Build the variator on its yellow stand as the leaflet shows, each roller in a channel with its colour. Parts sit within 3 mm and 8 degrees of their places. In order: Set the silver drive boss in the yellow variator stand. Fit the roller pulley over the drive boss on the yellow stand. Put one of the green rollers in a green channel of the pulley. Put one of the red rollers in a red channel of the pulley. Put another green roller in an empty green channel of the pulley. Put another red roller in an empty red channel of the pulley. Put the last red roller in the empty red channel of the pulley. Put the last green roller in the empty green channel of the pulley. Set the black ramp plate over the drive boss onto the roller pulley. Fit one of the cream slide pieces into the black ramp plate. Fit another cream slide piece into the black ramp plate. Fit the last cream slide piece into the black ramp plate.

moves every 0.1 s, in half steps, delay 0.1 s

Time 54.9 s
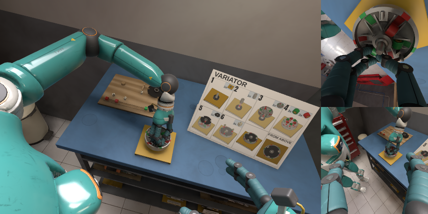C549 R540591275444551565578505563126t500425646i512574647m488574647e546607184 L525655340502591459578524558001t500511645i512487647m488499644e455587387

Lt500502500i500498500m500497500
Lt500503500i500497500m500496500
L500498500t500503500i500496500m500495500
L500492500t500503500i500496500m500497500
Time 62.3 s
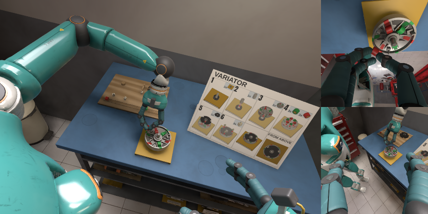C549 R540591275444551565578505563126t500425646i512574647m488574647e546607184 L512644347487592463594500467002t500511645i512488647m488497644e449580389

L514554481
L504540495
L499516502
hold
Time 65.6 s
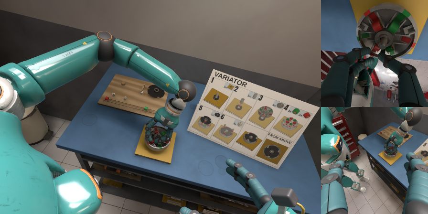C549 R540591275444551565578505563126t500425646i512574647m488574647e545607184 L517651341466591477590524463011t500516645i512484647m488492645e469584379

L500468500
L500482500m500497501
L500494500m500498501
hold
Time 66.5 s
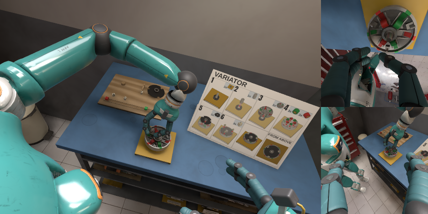C549 R540591274444551565578505563126t500425646i512574647m488574647e545607184 L514643344467592481589524462019t500519645i512482647m488483647e465579381

L429506578518512486500e413474538
L429508576518514486500e410474531
L430508574518514488500e410478525
L430508574518512488500
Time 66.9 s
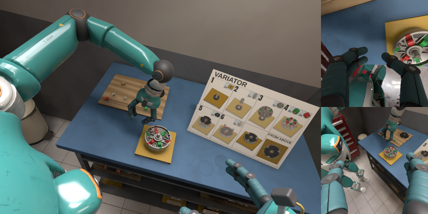C549 R540591275444551565578505563126t500425646i512574647m488574647e545607184 L499644360475597495588520457029t500524645i512478647m488478647e446573389

L429512576518512488500
L431510576518514486500
L432512573518514486500
L432514573518512488500
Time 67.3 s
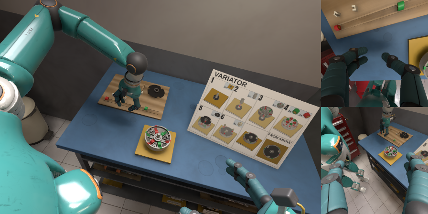C549 R540591275444551565578505563126t500425646i512574647m488574647e546607184 L484646377485598511585518451029t500524645i512477647m488478647e425570392

L432516573518512488500
L430518574518512486500
L433520571518512486500
L441526563518512488500
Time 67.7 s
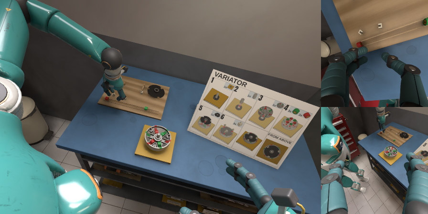C549 R540591275444551565578505563126t500425646i512574647m488574647e546607184 L469650393496597525582518446029t500524645i512477647m488478647e403566389

L464542540510506492500
L483554518
L496540505
L499516502
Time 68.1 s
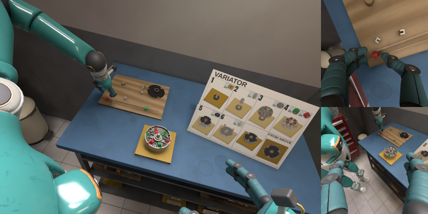C549 R540591274444551565578505563126t500425646i512574647m488574647e546607184 L459658403503594533580518443029t500524645i512477647m488478647e395564386

L500504500
hold
hold
hold
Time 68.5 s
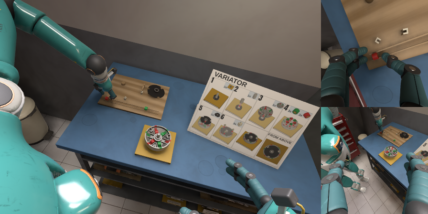C549 R540591274444551565578505563126t500425646i512574647m488574647e546607184 L459660403503594533580518443029t500524645i512477647m488478647e396565387

L498512499t500495500i500505500m500506500
L499522498
L499520498i500505500
L500510500t500495500i500505500m500506500
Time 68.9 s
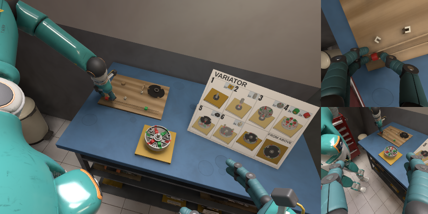C549 R540591275444551565578505563126t500425646i512574647m488574647e546607184 L459663403502594533580518443021t500520645i512481647m488482647e397566388

Lt500495500i500505500m500506500
Lt500495500i500505500m500506500
Lt500495500i500505500m500506500
Lt500495500i500505500m500506500
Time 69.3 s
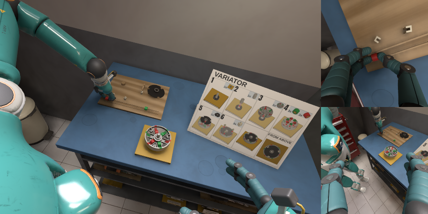C549 R540591275444551565578505563126t500425646i512574647m488574647e546607184 L459664403502594533580518443011t500515645i512486647m488488647e397567388

Lt500501500i500505500m500501499
Lt500501500i500506500
Li500506500
Lt500497499i500501499m500503499
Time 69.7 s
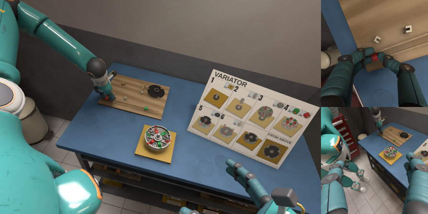C549 R540591275444551565578505563126t500425646i512574647m488574647e546607184 L459664403502594533580518443008t500515646i512492647m488488647e397567388

Lt500493497i500502498m500506498
Lt500490496i500503497m500508497
Lt500490496i500504498m500509497
Lt500492497
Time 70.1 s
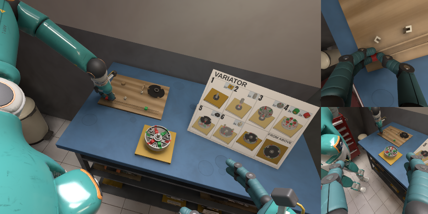C549 R540591275444551565578505563126t500425646i512574647m488574647e546607184 L459664403502594533580518443003t500512645i512495645m488488647e397567388

hold
Lt500494498m500511496
hold
L500498500
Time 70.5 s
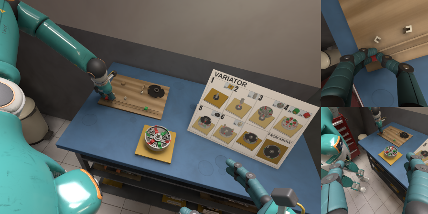C549 R540591275444551565578505563126t500425646i512574647m488574647e546607184 L459664403502594533580518443002t500512645i512498644m488488647e397567388

L502490501500502500500
L505466497500504500500
L512448493501508498500
L531452484499520498500
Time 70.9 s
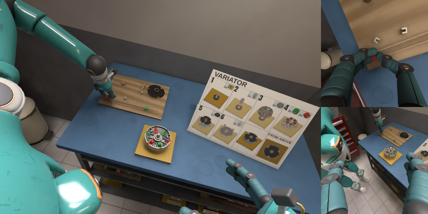C549 R540591275444551565578505563126t500425646i512574647m488574647e546607184 L460659403503594533579518441002t500512645i512498644m488488647e396565387

L549464474497532497500
L559476468495536496500
L561482467495536495500
L559482468495536495500
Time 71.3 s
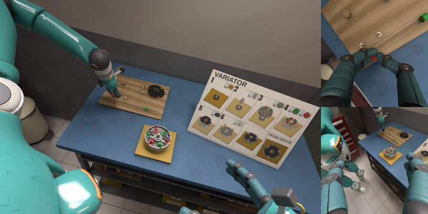C549 R540591275444551565578505563126t500425646i512574647m488574647e546607184 L471652397513595529564514424002t500512645i512498644m488488647e397564387

L559482468495536495500
L559484468495536495500
L557486466495536495500
Re500500500 L556486464495536495500e533500507
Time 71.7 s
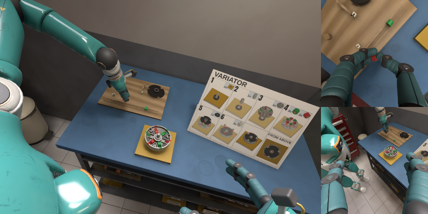C549 R540591275444551565578505563126t500425646i512574647m488574647e546607184 L485648390524595520541509409002t500512645i512498644m488488647e402566389

L556486464495536495500
L554486461495536495500
L550490460495536496500
L552490456495536495500
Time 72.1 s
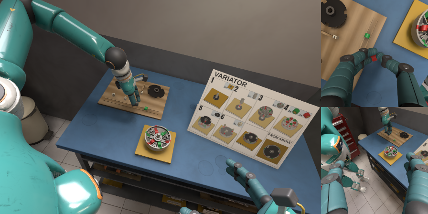C549 R540591274444551565578505563126t500425646i512574647m488574647e546607184 L497645381531595509515505401002t500512645i512498644m488488647e409567391

L550492456495536495500
L548494453495536495500
L546494453495536495500
L545496450495536495500
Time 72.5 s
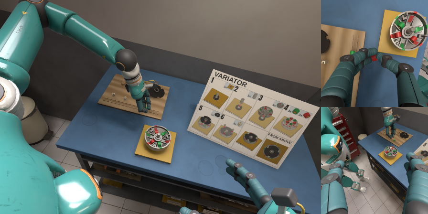C549 R540591275444551565578505563126t500425646i512574647m488574647e546607184 L508644371535593497488501401002t500512645i512498644m488488647e418569392

L543498450495536495500
L542498447495536495500
L542498445495536495500
L542500445495536496500e555510495
